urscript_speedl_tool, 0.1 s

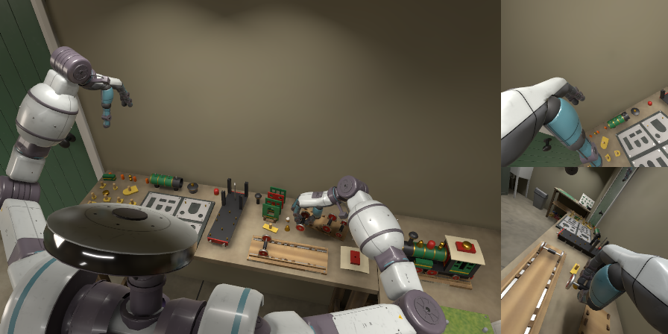R 213 1024 901, -15 99 6, -91 -16 37, 9, tips 21 42 153, 34 71 155, 9 72 154. L -468 639 1059, 0 100 0, -21 0 -98, 119, tips 22 14 152, 33 -129 154, 9 -130 154. Base. Camera 1115, 0 64 77, 100 -1 0

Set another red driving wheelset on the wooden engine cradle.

speedl(in_tool([0.221, 0.115, 0.028, -0.01, 0.05, -0.33]), a=5) # right
rq_move(255) # right
set_thumb([0.000, 0.000, 0.000]) # right
set_index([0.000, 0.000, 0.000]) # right
set_middle([0.000, 0.000, 0.000]) # right
speedl(in_tool([0.000, 0.000, 0.000, 0.00, 0.00, 0.00]), a=5) # left
rq_move(0) # left
set_thumb([0.000, 0.000, 0.000]) # left
set_index([0.000, 0.000, 0.000]) # left
set_middle([0.000, 0.000, 0.000]) # left
set_base([0.000, 0.000, 0.00])
